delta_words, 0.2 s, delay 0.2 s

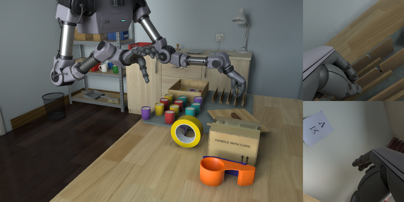R 1 200 892, 49 53 -69, 40 -84 -36, 96, tips 15 -12 123, 26 105 124, 5 106 125, -16 106 122, -40 102 103. L 477 451 1306, 0 100 0, -93 0 38, 0, tips 15 -40 126, 21 -55 126, 5 -55 126, -11 -40 66, -27 -37 60. Base. Camera 496, -1 35 94, 100 2 0

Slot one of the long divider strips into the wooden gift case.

R right 0 L left 4 up 60 away 2 close 1t503473488i499512495m500511494r500500497l500500498 B500500500
